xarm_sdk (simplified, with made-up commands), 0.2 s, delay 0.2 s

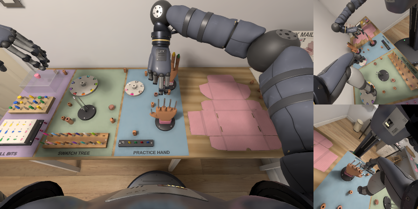R 470 -25 215, 1 2 -100, -100 2 -1, 63, tips 15 8 124, 23 85 125, 6 87 125, -10 40 66, -21 39 60. L 440 410 324, 0 0 -100, -9 100 0, 96, tips 15 12 123, 21 -106 124, 4 -106 125, -13 -107 122, -28 -104 102. Base. Head 0 56. Camera 121 0 590, 56 0 -83, 0 -100 0
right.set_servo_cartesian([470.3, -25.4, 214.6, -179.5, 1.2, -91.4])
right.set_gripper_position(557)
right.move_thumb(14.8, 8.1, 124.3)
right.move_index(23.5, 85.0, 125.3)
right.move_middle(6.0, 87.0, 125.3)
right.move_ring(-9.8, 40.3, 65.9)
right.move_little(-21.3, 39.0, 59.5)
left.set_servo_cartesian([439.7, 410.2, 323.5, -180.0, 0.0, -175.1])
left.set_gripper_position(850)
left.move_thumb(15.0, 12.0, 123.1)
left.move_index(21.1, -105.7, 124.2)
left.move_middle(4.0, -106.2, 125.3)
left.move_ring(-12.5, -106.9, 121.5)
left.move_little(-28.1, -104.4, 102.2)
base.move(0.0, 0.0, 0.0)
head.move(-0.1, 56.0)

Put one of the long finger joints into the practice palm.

right.set_servo_cartesian([500.9, -9.1, 192.5, -179.7, 0.6, -96.0])
right.set_gripper_position(303)
right.move_thumb(14.7, 22.5, 124.3)
right.move_index(23.5, 67.9, 125.3)
right.move_middle(6.0, 68.9, 125.3)
right.move_ring(-9.8, 40.3, 66.1)
right.move_little(-21.1, 39.0, 59.4)
left.set_servo_cartesian([439.8, 410.2, 323.4, -179.9, 0.0, -175.1])
